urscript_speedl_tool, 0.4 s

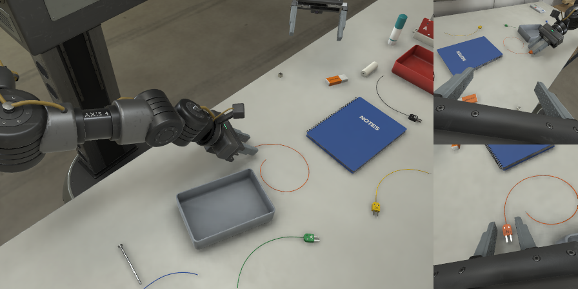R 74 700 562, 67 68 28, 39 0 -92, 33. L 253 573 828, -16 49 -86, -98 0 18, 110. Camera 725, 0 78 63, 100 0 0

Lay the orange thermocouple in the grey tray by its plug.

speedl(in_tool([-0.008, -0.001, 0.015, 0.00, 0.00, 0.00]), a=5) # right
rq_move(255) # right
speedl(in_tool([0.000, 0.000, 0.000, 0.00, 0.00, 0.00]), a=5) # left
rq_move(0) # left
